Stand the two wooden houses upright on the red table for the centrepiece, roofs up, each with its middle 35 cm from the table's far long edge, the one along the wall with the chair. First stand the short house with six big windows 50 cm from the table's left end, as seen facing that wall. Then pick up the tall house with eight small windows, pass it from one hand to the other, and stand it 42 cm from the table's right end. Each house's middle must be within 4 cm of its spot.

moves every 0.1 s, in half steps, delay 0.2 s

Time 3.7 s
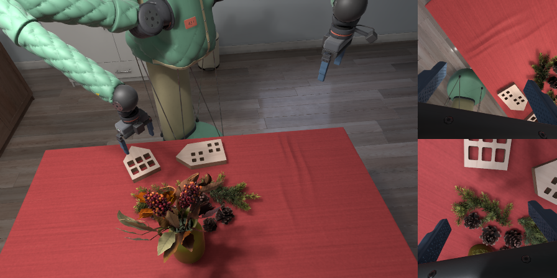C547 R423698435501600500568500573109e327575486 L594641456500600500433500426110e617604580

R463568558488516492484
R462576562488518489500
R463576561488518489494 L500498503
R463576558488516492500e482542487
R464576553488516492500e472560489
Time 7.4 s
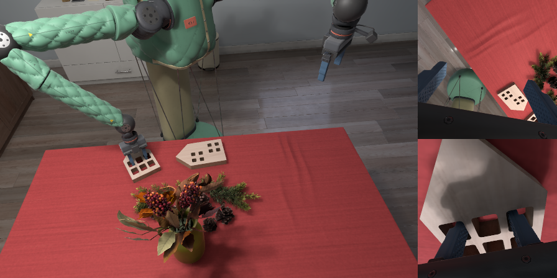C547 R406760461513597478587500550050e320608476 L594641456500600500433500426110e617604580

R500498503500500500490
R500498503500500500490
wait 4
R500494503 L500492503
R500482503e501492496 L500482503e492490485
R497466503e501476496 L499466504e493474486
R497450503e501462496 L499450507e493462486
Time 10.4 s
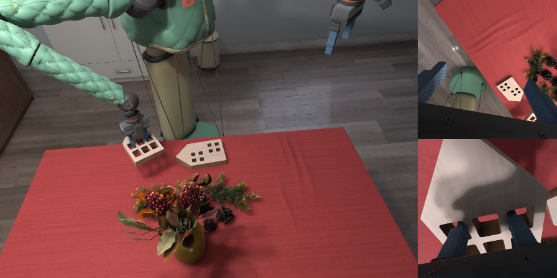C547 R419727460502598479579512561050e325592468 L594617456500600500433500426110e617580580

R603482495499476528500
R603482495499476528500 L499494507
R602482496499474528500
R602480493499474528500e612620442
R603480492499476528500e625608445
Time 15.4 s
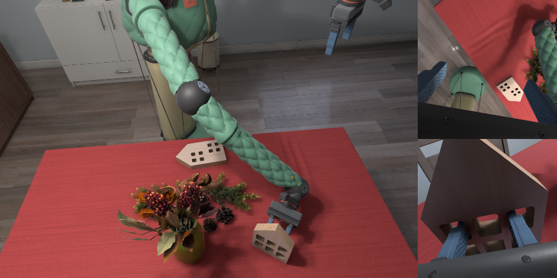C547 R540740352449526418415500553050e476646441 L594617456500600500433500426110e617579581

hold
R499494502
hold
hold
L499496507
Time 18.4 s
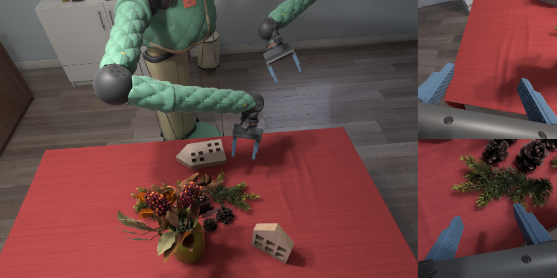C547 R518721435485588455401489510072e413619425 L571676496535560428412548498084e637610622

R412522558532486494500e400506516 L463554518486524480500e499560507
R409522558531486495500e399506521 L463556518486524480495e496560505
R410520557531486495500e402504523 L466554518486524480500e496556510
R410520557531486495503e406502529 L466554518485524481497e495554509
R424516550528488495500e421500526 L470546516488522484500
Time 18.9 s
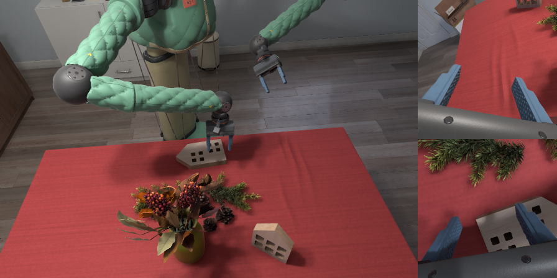C547 R494728451495598481400494494077e383620431 L562692500527544414424565510073e637626625

R444510536520492496500 L475534513492516488500
R467506522513496498500 L488520508494510492500
R488502511 L496508505497504497500
hold
hold
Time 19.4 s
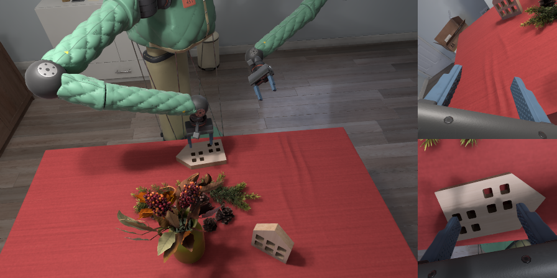C547 R478731460500600500401500485080e368620437 L555702503518534407434574514070e636634627

hold
R497496503 L497496503
hold
R497496503
hold
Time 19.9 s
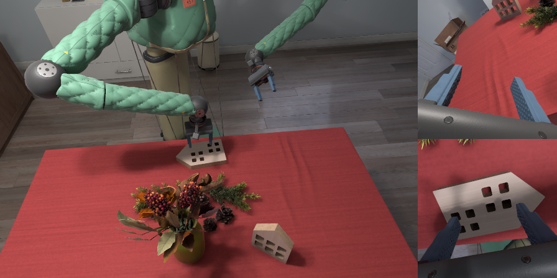C547 R478732460500600500401500485080e368620437 L555702503518534408434574514070e636634626

hold
R510520482 L482510508495508493500
R517546462 L463524512491514486497
R521566449 L447538515488520484500e489542485
R522578445500498500500 L437544517486524480500e486544480
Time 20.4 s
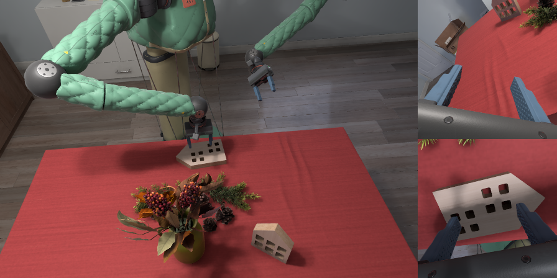C547 R479735458500600500401500485080e371621435 L553704504515531406437576515070e635638626

R516584461 L432548520484526478500e485548481
R508578485 L431546522484526478500e484560497
R499554513498502499500 L432544523486526480500e481570510
R492528536498504499500 L434546524486526480495e477576520
R491510550498506499500 L432546523484526478500e476566509
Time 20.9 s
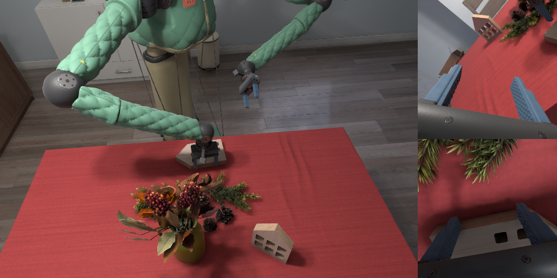C547 R483757448500600501401500485080e382628432 L536717508498517401457589516067e630653625

R488502556499506502500 L432548523484528478500e475560504
R489498555500506500500 L432548520484528478500e475558504
R490498557500506500500 L433552519486526477500e471564512
R487498558500506500500 L434552517486526480500
R488498556500506500500 L434552517486526480497
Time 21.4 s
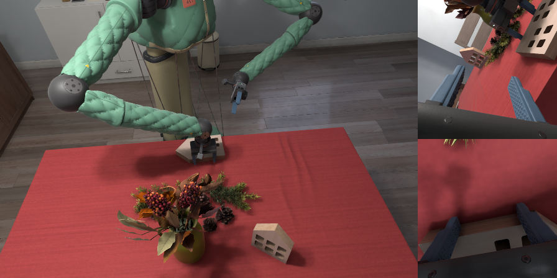C547 R481759460500600500400500490080e382631433 L517730514476506403479597511062e623671628

R491498553500506500500 L434552514484526478500e472544483
R492492546500504500500 L436556513487524481500e468550488
R495466524 L435564510492514488500e461554474
R499436502e480472501 L434568503e452558463
R499428489495502488500e458462508 L443558501
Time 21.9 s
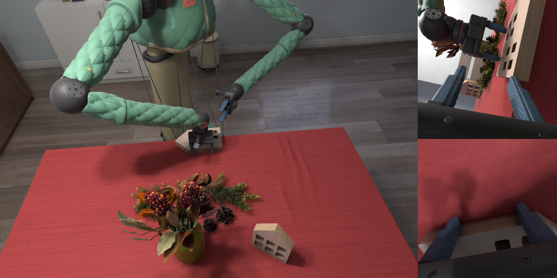C547 R478758474500600500400500495080e381632433 L500746517455500411499600501059e614685624

R496430486490504475500e431468522 L459542501
R488438487487506470500 L480520501
R481444486484506467497 L495504503
R475448486484506464500
R469454486484506464500
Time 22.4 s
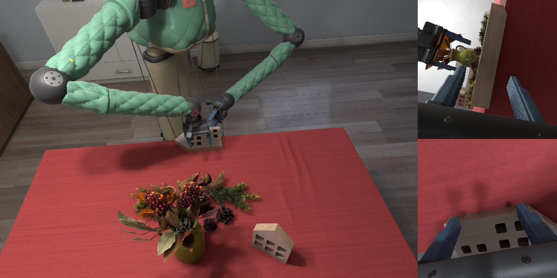C547 R477741470518598491402518498080e360624441 L488758517455500411500600500059e607694620

R465456485484506464500
R464456484484506464500
R461456484482506466500
R462456485482506466497
R462454485484506464500
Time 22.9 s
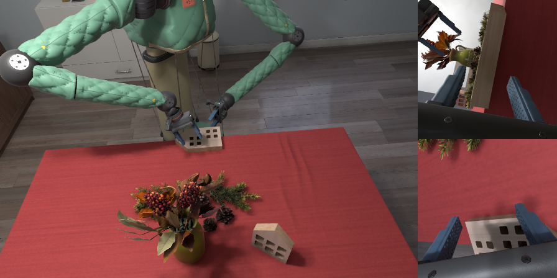C547 R468729465548584475413549498077e335616458 L489758517455500411500600500059e607693620

R461454487485504466500e432476568 Le498500496
R459452486485504466500
R459450486484506464497
R461452487482506466500
R461454487482504466500e439518588 Le498500496
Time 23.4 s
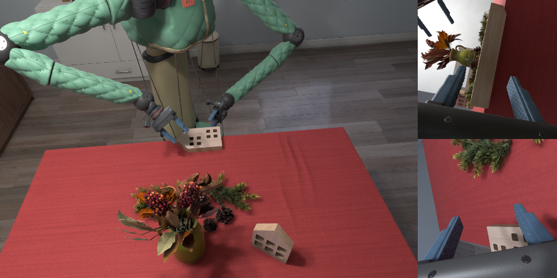C547 R457717461569560461432573493071e315609478 L489758517455500411500600500059e607693620

R467462489485504471500e456514568
R478472494492502479500e477506538
R490482496495502488500e491500513
Re497498500
hold
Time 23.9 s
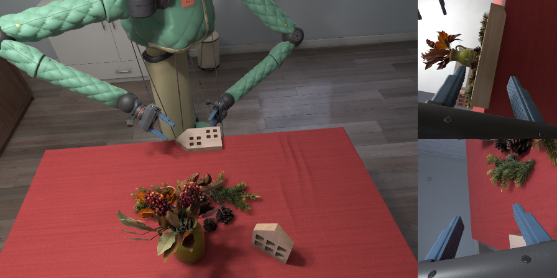C547 R448707458580536452452586485071e304611494 L489758517455500411500600500059e607693620

hold
hold
hold
R502496504 L500496503
R505496504 L502496504
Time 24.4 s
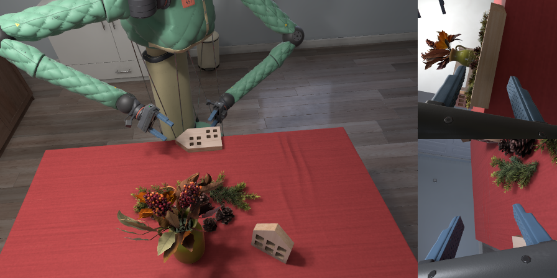C547 R448707458580535451453587485071e304611495 L489758517455500411500600500059e607693620

hold
hold
hold
L489498479
L480498459
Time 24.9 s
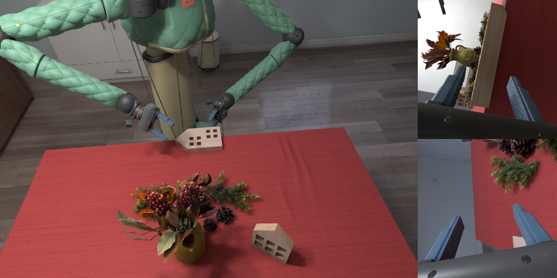C547 R448707458580535451453587485071e305611494 L489758518455500411500600500059e607693620

L476496452e477508456
L477498456
L479498460
L482498466
L489496479
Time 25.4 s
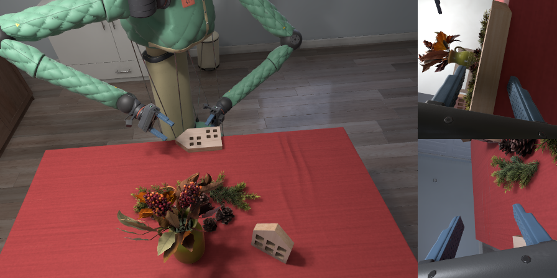C547 R448707457580535451453587485071e305611494 L483758507455500411500600500059e601696611

L495496496
hold
L500498503500500500460
L500498503500500500460
L499498502500500500460
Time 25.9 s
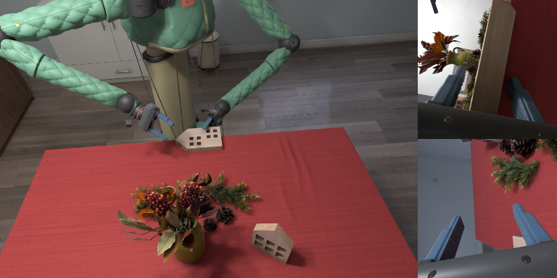C547 R448707458580535451453587485071e305611494 L481758503455500411500600500059e600697610

L499496502500500500460
L500496503500500500470
hold
hold
hold
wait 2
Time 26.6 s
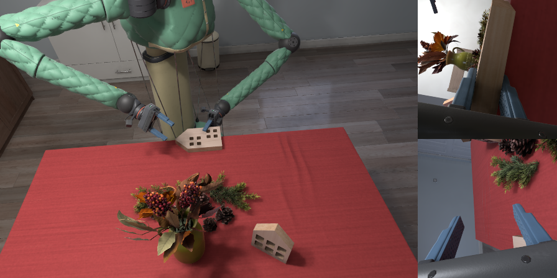C547 R448707458580535451453587485071e305611494 L481758503455500411500600500030e600697610

L500466500e511484491
L501434496499500502500e519474490
L503414476496498507500e515478489
L506410457494492516500e502490483
L507422437493488526500e484508476
L509442423492484533500e467524471
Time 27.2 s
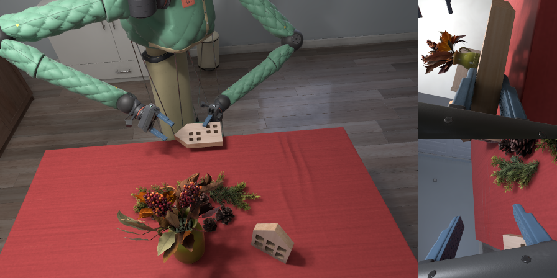C547 R448707458580535451453587485071e305611494 L482742497457498410495600500030e603693608

L510454416491484535500e457532467
L513456416491484532500e454530465
L513458416492482533500e448532462
L513460418492482533500e446530461
L510468437493488526500
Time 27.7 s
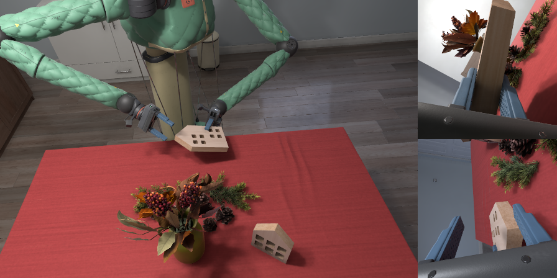C547 R448707458580535451453587485071e305611494 L485730474475482405465593491030e593700600

L507474453494490519500
L504484477496494510500
L501492496
hold
L500496503497500500500
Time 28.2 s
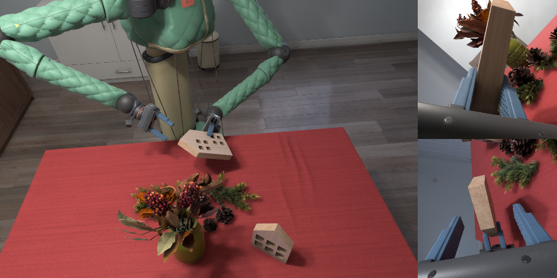C547 R448707458580535451453587485071e305611494 L486725463485476404453587486030e586704596

hold
R504498501 L500496503497500500500
R528502498502498501500e536496441
R555506492e567494396
R567512484e581502387
R568516480e581508398 Le495502493
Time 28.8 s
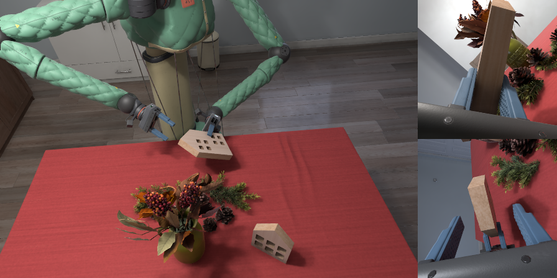C547 R452708457580536452452587485071e312610483 L486725463486475404453587485030e586704596

R561518476e574514413
R554518475e566522430
R545516479
R537514482 L497494503
R522504490
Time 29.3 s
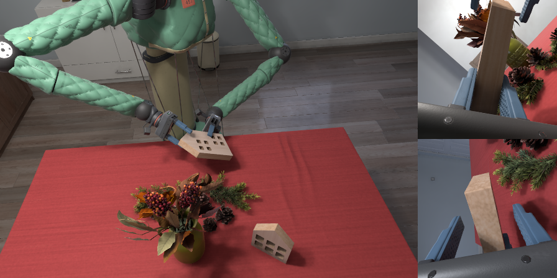C547 R469713450580536452452587486071e330614462 L487725463485475404452587485030e586704596

R508500497
hold
R499496504500500500460
R499496504500500500460
R500496503500500500460 L500496503
